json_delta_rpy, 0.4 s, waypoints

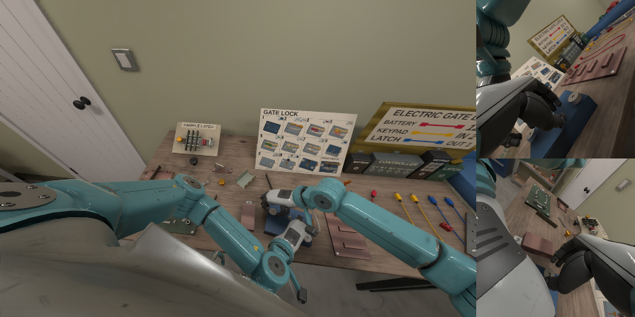R 374 31 70, 0 1 -100, 10 100 1, 34, tips 16 23 124, 21 72 126, 4 73 126. L 345 -59 53, 42 -8 -90, -88 21 -43, 15, tips 16 -35 123, 21 -65 125, 4 -65 125. Base. Camera 103 36 620, 60 30 -75, 45 -89 0

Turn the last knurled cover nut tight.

{"right": {"position": {"x": 7.1, "y": -2.7, "z": -0.9}, "rotation": {"roll": -0.4, "pitch": -0.2, "yaw": 30.7}, "grip": 0.41, "thumb": {"thumb_x": -0.3, "thumb_y": -3.1, "thumb_z": 0.1}, "index": {"index_x": -0.2, "index_y": 1.7, "index_z": 0.1}, "middle": {"middle_x": -0.1, "middle_y": 1.3, "middle_z": -0.3}}, "left": {"position": {"x": -3.4, "y": 2.9, "z": -15.7}, "rotation": {"roll": 1.0, "pitch": 0.8, "yaw": -0.2}, "grip": 0.61, "thumb": {"thumb_x": 0.9, "thumb_y": 43.4, "thumb_z": 0.2}, "index": {"index_x": 0.0, "index_y": -0.2, "index_z": 0.0}, "middle": {"middle_x": 0.0, "middle_y": -0.2, "middle_z": 0.1}}, "base": {"forward": 0.0, "left": 0.2, "turn_left": 0.0}}
